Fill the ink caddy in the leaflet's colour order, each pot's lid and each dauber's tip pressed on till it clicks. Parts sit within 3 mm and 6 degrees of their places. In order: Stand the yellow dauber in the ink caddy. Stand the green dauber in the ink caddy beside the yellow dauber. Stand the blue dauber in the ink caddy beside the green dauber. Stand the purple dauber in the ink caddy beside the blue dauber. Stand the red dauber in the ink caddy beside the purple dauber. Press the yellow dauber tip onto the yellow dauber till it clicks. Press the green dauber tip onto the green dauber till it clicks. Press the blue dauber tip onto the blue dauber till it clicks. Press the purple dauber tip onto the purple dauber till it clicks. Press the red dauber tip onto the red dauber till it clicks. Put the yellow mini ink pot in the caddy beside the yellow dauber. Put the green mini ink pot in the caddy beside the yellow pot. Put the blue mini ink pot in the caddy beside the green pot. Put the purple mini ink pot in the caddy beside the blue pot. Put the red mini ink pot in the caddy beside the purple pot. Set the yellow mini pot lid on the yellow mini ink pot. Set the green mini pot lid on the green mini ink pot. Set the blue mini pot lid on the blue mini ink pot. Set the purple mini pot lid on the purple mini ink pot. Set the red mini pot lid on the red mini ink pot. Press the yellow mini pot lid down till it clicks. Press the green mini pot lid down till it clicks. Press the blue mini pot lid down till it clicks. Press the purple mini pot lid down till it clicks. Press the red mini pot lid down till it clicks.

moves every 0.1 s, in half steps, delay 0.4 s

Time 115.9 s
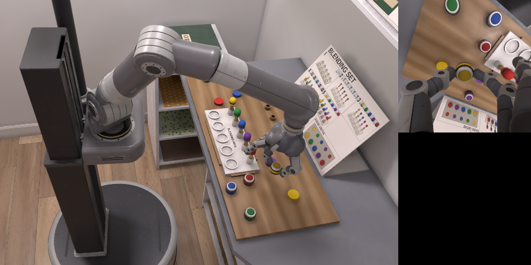C547 R575741449498600503433497575031t500471675i530598675m500526678r470598675e484642447

R449494593
R448498592503498501500
R448502592503498501500
R449504593
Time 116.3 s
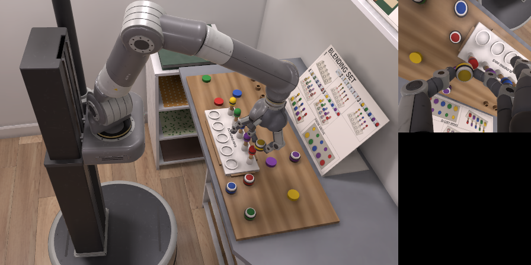C547 R564738470498600502432497573031t500471675i530594677m500526678r470595676e475633459

R449508593500496500500
R448514592
R450518591503498501500
R451526588503498501500
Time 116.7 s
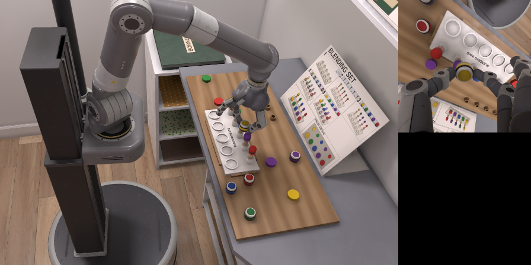C547 R552738490498600503431496572031t500471675i530594677m500526678r470595677e467628470

R452534586501496502500e505500507
R456544578e522504496
R466554565
R478556541502498499500
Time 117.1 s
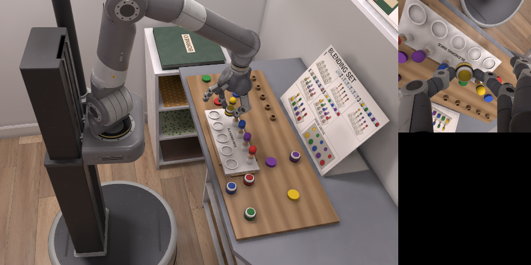C547 R541741510498600503429496571031t500471675i530594677m500526678r470595677e461626479

R489548522
R495532509
R498516501
hold
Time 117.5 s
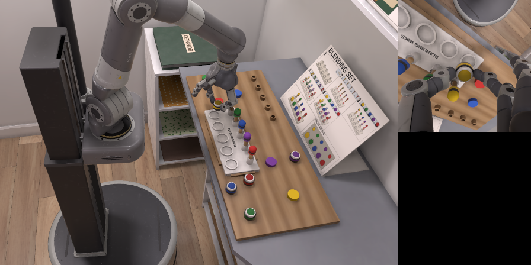C547 R532752526497600502428496569031t500471675i530594677m500526678r470595677e466627479

hold
hold
hold
R500502500
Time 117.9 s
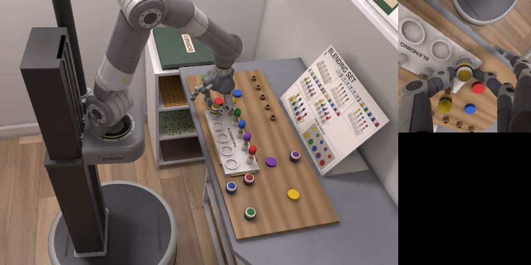C547 R531758528497600502428496569031t500471675i530594677m500526678r470595677e472629477

R500508500
R500510500
R500510500
R500510500
R500508500
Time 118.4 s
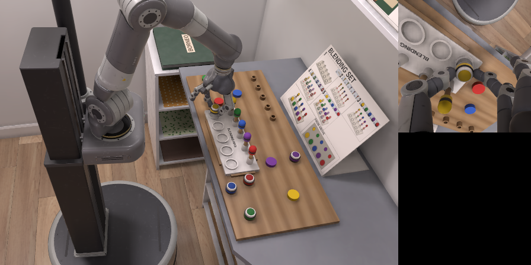C547 R531758528497600503428496569031t500471675i530594677m500526678r470595677e472629477

R500508500
R500508500
R500510500
R500510500
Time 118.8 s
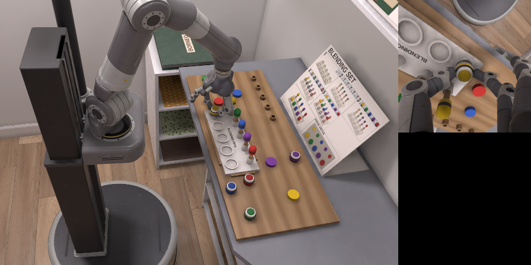C547 R531761528497600503428496569031t500471675i530594677m500526678r470595677e474629477

R500508500
R500508500
R500506500
hold
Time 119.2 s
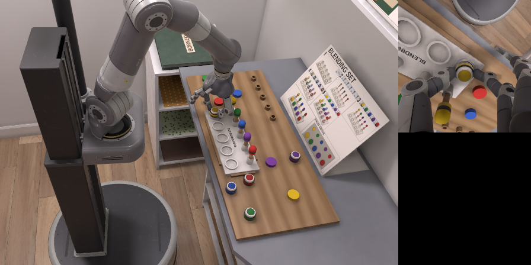C547 R531763528497600503428496569031t500471675i530594677m500526678r470595677e476630477

R499502498
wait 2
Rt500508498m500487496
R500500500t500501500m500499500
Rt500498500m500501500
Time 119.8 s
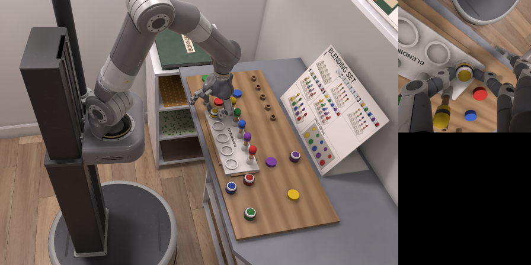C547 R531764528497600503428496569031t500471675i530594677m500526678r470595677e477630476

Rt500497500m500502500
Rt500496500m500503500
R500498500m500503500
R500484500i500502499m500504500r500502499
R499468498i500516491r500516491
R501448491500502500500t500499500i500519489r500520488
R506436478500506500500t500499500i500519488r500520487
R512444450500512500500i500516489r500515489
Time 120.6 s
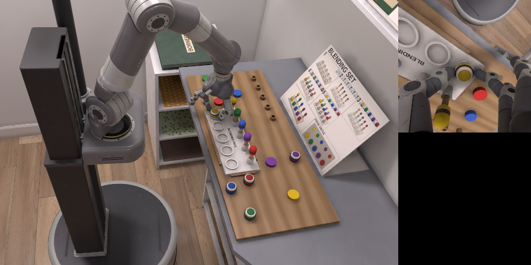C547 R531763528497600503428496569040t500467676i530594677m500530678r470595677e477630476

R518456422501516502500i500512491r500511492
R524468404501520502500i500508493
R525478400498522501500t500499500i500504496r500505496
R525486400498522501500
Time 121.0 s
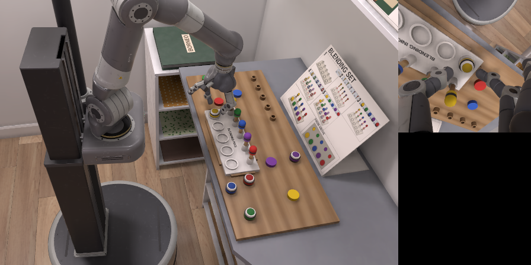C547 R532752524498600503430496571043t500466676i530613666m500533678r470614665e466627479

R525488400498522501500
R524492398498522501500
R525494400500522500500
R525496400500524500500
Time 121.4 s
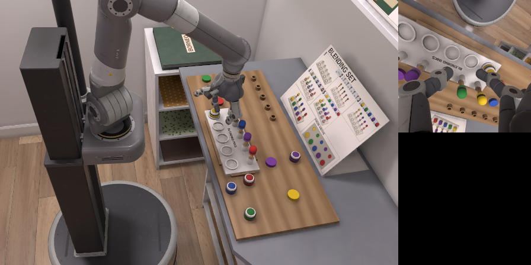C547 R537745504498600504442496581044t500465676i530623658m500533678r470624658e457625481

R525498400497524499500
R525500400497522499500e518510454
R525502400498522501500
R526504397498522501500
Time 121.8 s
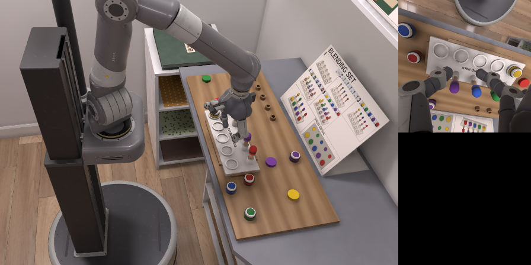C547 R543744481498600505456495590044t500465676i530624657m500533678r470625657e458625477

R525506400499522498500
R526510402499522498500
R523514401498522501500
R526518402498522501500
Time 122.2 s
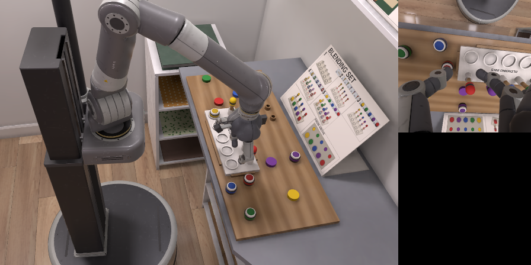C547 R548744459498600504473495596044t500465676i530624657m500533678r470625657e462627467

R524522404497520499500
R521528416499518498500
R517534433499514498500
R510534460497508499500
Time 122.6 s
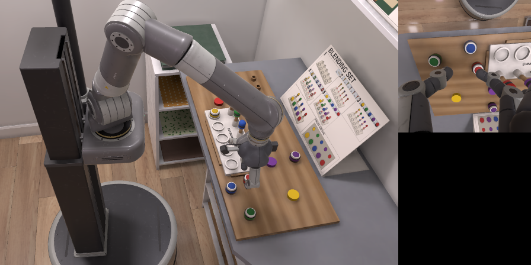C547 R554746437499600505489495599044t500465676i530624657m500533678r470625657e468632456

R503528486497504499500
R499516498
hold
hold
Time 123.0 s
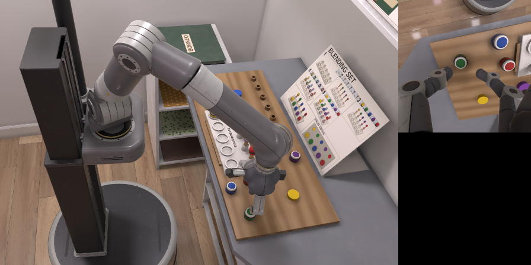C547 R558753420500600505502495600044t500465676i530624657m500533678r470625657e474638445

R501498502
hold
hold
R500530500t500498500m500502500
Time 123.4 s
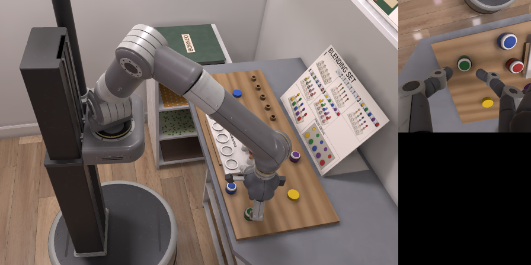C547 R558756419500600504503496600044t500465676i530624657m500533678r470625657e476640443

R500558500
R500554500
R500530500e507512484
R499512503
R500504500
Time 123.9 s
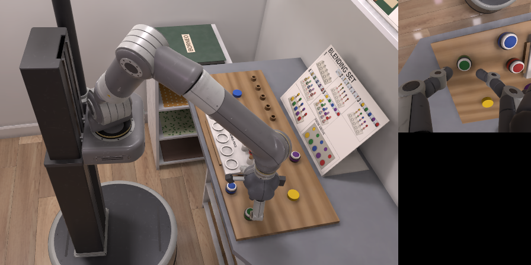C547 R558758419500600504503496600045t500465676i530624657m500533678r470625657e476640442

hold
hold
R500502500t500504500m500496500
R500506500m500495500
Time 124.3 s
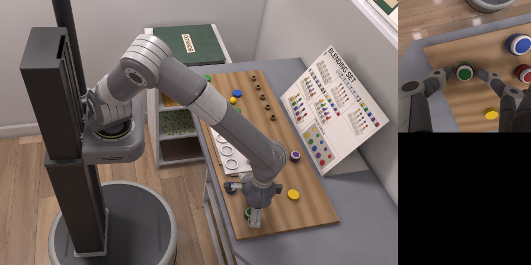C547 R558767419500600504503496600048t500463676i530624657m500535678r470625657e479643439

Rt500504500m500495500
Rt500504500m500495500
Rt500504500m500495500
Rt500504500m500495500
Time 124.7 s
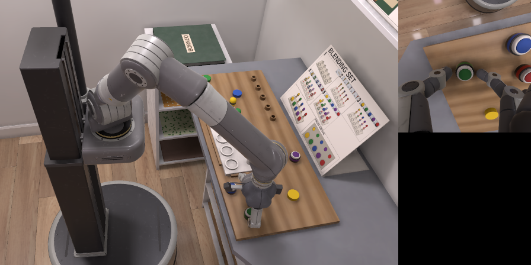C547 R558767419500600504503496600045t500464676i530624657m500533678r470625657e479643439

Rt500504500m500495500
Rt500503499i500500501m500495498r500499501
Rt500509498i500496504m500485495r500494505
R500498500t500514495i500493506m500477491r500493506
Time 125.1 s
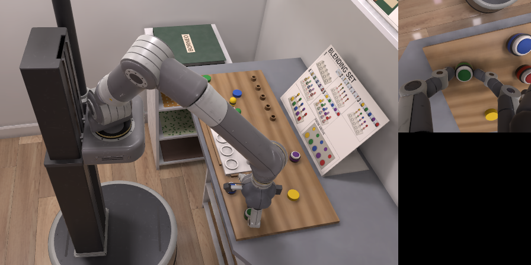C547 R558767419500600504503496600035t500469676i530624657m500527678r470625657e479644439

R500488500t500516495i500493506m500476491r500493506
R499476503t500517495i500492506m500476491r500492506
R498460507500498500500i500492506r500492506
R495448515500496500500i500492506r500492506
R490436534501492502500i500492505r500492505
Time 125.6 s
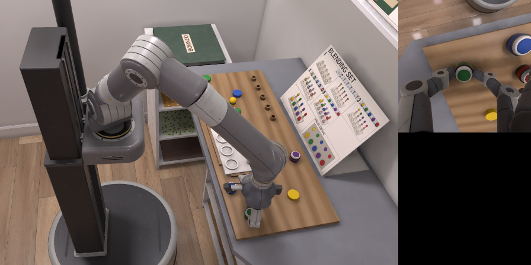C547 R558767419500600504503496600032t500470675i530620661m500525677r470620661e479643439

R484432558501486502500i500492505r500492505
R483440576500480500500i500492505r500493504
R480454585500478500500i500492505r500492504
R479468592501476502500
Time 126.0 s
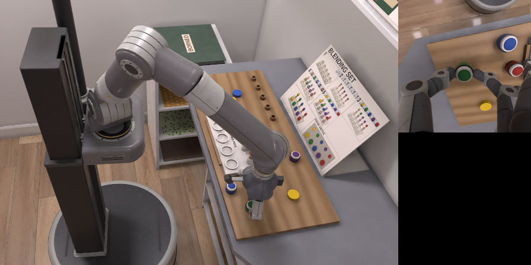C547 R557757421500600504501496600031t500471675i530611668m500525677r470611668e476640442

R476478596501476502500i500496502r500494503
R476484598503476501500r500494502
R476488598503476501500
R476494596500474500500i500499500r500497501
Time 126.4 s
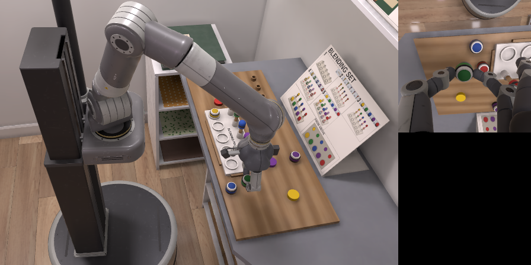C547 R553745438500600503485497599031t500471675i530602674m500525677r470602673e468632454

R476498598500474500500
R476502598503476501500i500498501
R476506598503476501500i500497501
R476512596501474502500
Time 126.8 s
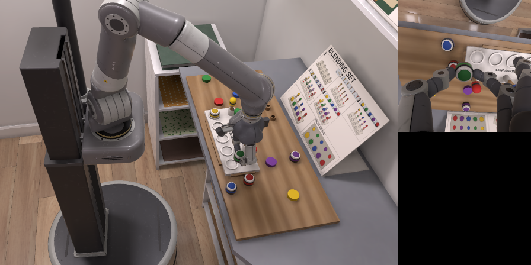C547 R548742460499600504467496594031t500471675i530599675m500525677r470595676e462628466

R476514598500476500500
R477520595502476499500
R477524593503476501500e510502498
R479532588503478501500
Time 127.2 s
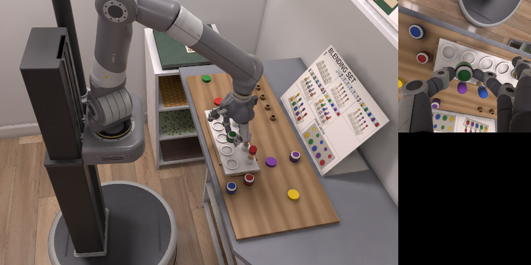C547 R543743481498600503449496586031t500471675i530596676m500525677r470595676e458625476

R482538574502480499500
R487542555502486499500
R493540531500492500500
R498528512
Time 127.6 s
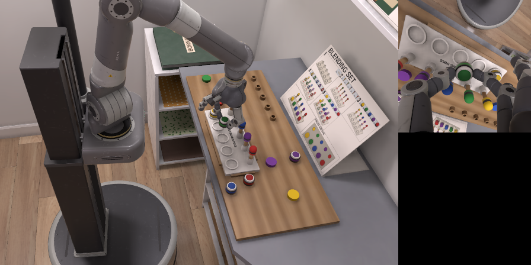C547 R537748502497600503435496575031t500471675i530595676m500525677r470595676e458625479

R499514503
R498504501502500499500
hold
hold
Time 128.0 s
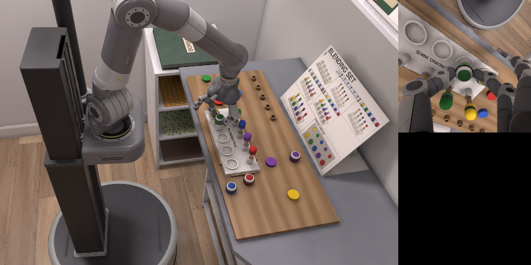C547 R535757513497600502428496569031t500471675i530595676m500525677r470595676e466627475

R500502500
R500508500
R500510500
R500510500
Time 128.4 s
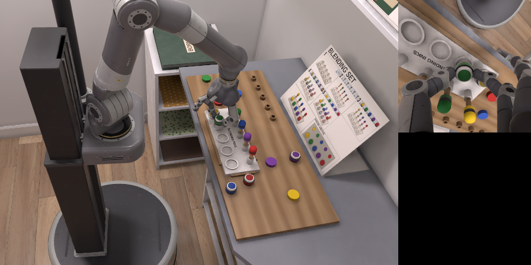C547 R535758513497600503428496569031t500471675i530595676m500525677r470595676e468628475

R500508500
R499508498
R499510498
R500510500
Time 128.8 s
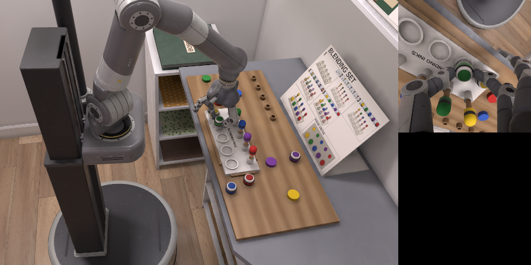C547 R535759513497600503428496569031t500471675i530595676m500525677r470595676e469628474

R500508500
R500508500
R500508500
R500510500
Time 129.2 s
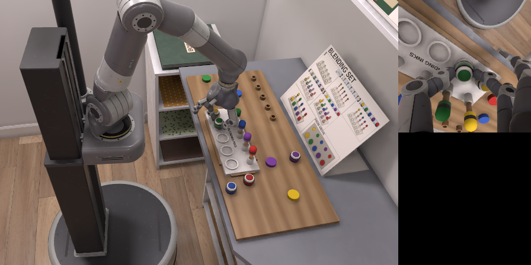C547 R535762513497600503428496569031t500471675i530595676m500525677r470595676e471629473

hold
R500502500
hold
hold
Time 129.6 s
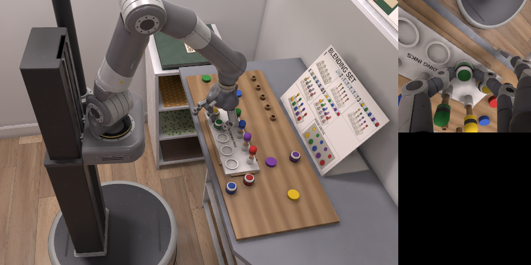C547 R535764513497600503428496569031t500471675i530595676m500525677r470595676e472629473

hold
Rt500513496m500480494
R502500499t500505499m500492498
Rt500499500m500501500
R500500500t500498500m500502500
Rt500496500m500502500
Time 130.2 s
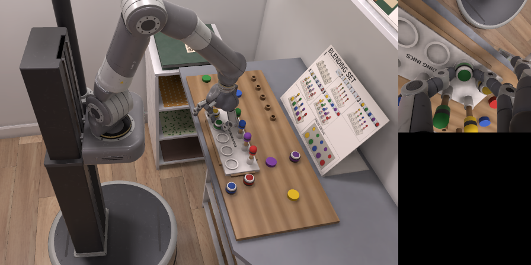C547 R535764513497600503428496569031t500471675i530595676m500525677r470595676e473630472

R500498500t500496500m500503500
R500484500t500496500
R500470496t500498500i500508496m500503500r500509496
R502460478i500519490m500503500r500519490
R506460455i500520488r500520489
R510468427i500517489r500518488
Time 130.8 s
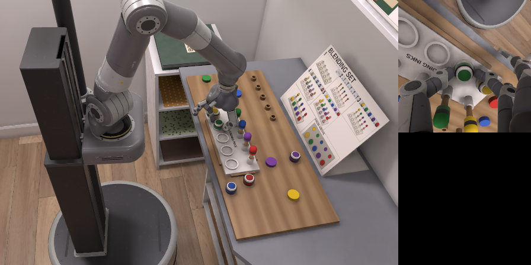C547 R535764513497600503428496569038t500467676i530595676m500529678r470595676e473630472

R512476411i500511492r500513490
R514484404i500509492
R515488402i500506495r500506495
R514492400i500505496
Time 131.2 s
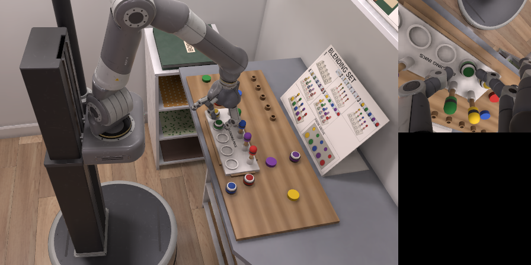C547 R535756508497600503428496569043t500465676i530610668m500532678r470610668e465627475

R512496400
R512498400i500503497
R515500402e508508456
R515502402
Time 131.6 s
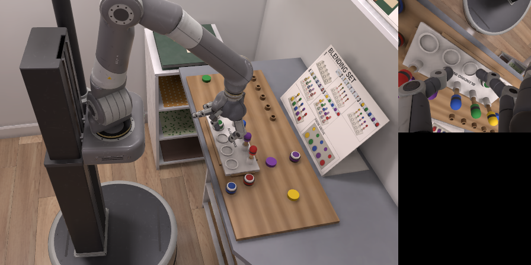C547 R538752487497600504427496569044t500465676i530620661m500533678r470623659e460626474

R513506402
R511510414
R510514427
R507518452
